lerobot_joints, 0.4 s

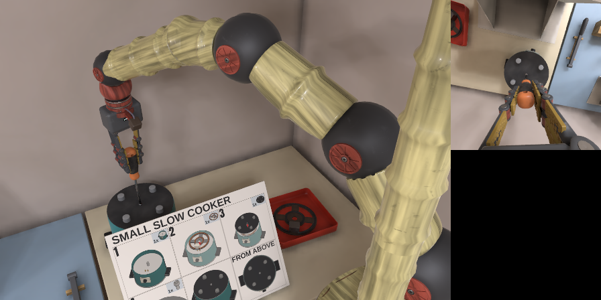R joints -22 37 18 60 -1 62 12, 729 272 298, 5 0 -100, -18 98 -1, 31. Torso joints 273. Base. Camera -181 456 976, 71 -37 -59, -48 -87 -4
{"j1.pos": -21.7, "j2.pos": 36.6, "j3.pos": 18.5, "j4.pos": 60.0, "j5.pos": -1.3, "j6.pos": 62.3, "j7.pos": 12.0, "grip.pos": 23, "t1.pos": 272.7, "forward.pos": 0.0, "left.pos": 0.0, "turn_left.pos": 0.0}

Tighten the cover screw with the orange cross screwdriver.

{"j1.pos": -21.9, "j2.pos": 36.5, "j3.pos": 18.8, "j4.pos": 60.3, "j5.pos": -1.7, "j6.pos": 61.7, "j7.pos": 22.1, "grip.pos": 16, "t1.pos": 272.6, "forward.pos": 0.1, "left.pos": 0.0, "turn_left.pos": 0.0}
